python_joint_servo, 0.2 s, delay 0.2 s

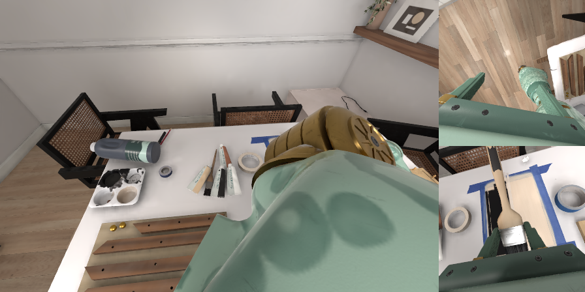R joints -52 -7 78 121 80 -66 8, -22 -608 876, 35 -51 -79, -83 -56 0, 50. L joints 7 135 0 104 163 -94 38, 385 432 1182, 0 0 -100, 0 -100 0, 110. Torso joints 324. Base. Head -62 45. Camera 109 -71 1362, 33 -62 -71, -88 -47 0
right.servo_j([-0.906, -0.117, 1.367, 2.110, 1.399, -1.145, 0.146])
right.gripper.move(0.050)
left.servo_j([0.117, 2.365, -0.007, 1.818, 2.840, -1.646, 0.665])
left.gripper.move(0.110)
torso.move(0.324)
base.move(0.000, 0.000, 0.000)
head.move(-1.077, 0.791)

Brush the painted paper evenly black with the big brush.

right.servo_j([-0.810, -0.106, 1.300, 1.930, 1.305, -1.065, 0.007])
right.gripper.move(0.040)
left.servo_j([0.120, 2.365, -0.009, 1.818, 2.842, -1.648, 0.665])
head.move(-1.076, 0.792)
